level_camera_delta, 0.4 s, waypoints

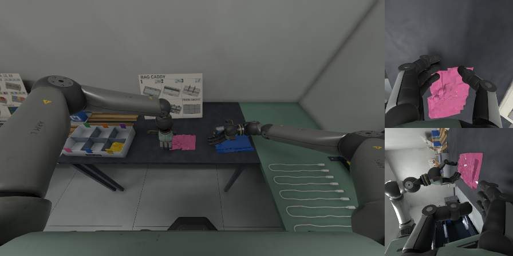R 93 554 439, -98 21 0, 21 98 0, 21, tips 0 27 111, 23 65 147, 0 66 147, -23 66 146. L -152 643 448, -10 98 18, 1 -18 98, 35, tips 0 27 145, 23 -26 146, 0 -26 146, -23 -26 147. Base. Head 0 49. Camera 1428, 0 75 66, 100 0 0

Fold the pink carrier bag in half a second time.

R499501500500500500500t500500500i500500500m500500500r500500500 L501492500500500500501t500500500i500500500m500500500r500499500 B500500500
